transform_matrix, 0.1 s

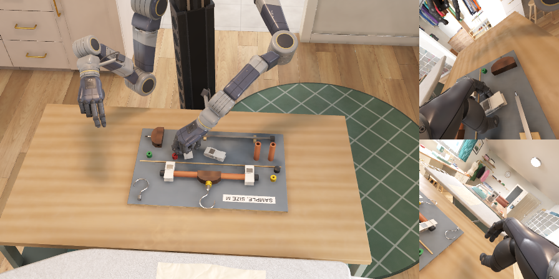R 396 -500 203, 37 -7 -92, 91 -16 38, 34, tips 15 22 124, 23 71 126, 6 71 126, -10 40 66, -22 39 59. L 464 -237 27, 0 0 -100, 8 100 0, 41, tips 15 -19 124, 24 -75 125, 7 -75 125, -10 -40 66, -22 -39 59. Base. Camera 1444 -514 1266, -61 22 -76, 34 94 0
right matrix: 0.175 0.911 0.375 0.396 0.985 -0.162 -0.065 -0.500 0.001 0.380 -0.925 0.203; gripper: 0.034; thumb: 0.015 0.022 0.124; index: 0.023 0.071 0.126; middle: 0.006 0.071 0.126; ring: -0.010 0.040 0.066; little: -0.022 0.039 0.059
left matrix: -0.997 0.081 0.004 0.464 0.081 0.997 0.001 -0.237 -0.004 0.002 -1.000 0.027; gripper: 0.041; thumb: 0.015 -0.019 0.124; index: 0.024 -0.075 0.125; middle: 0.007 -0.075 0.125; ring: -0.010 -0.040 0.066; little: -0.022 -0.039 0.059
base: 0.000 0.000 0.000

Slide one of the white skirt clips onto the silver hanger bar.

right matrix: 0.175 0.910 0.375 0.396 0.985 -0.162 -0.065 -0.500 0.001 0.381 -0.925 0.203; thumb: 0.015 0.023 0.125; little: -0.022 0.039 0.060
left matrix: -0.997 0.081 0.004 0.474 0.081 0.997 0.001 -0.240 -0.004 0.002 -1.000 0.028; ring: -0.010 -0.041 0.065; little: -0.021 -0.038 0.059
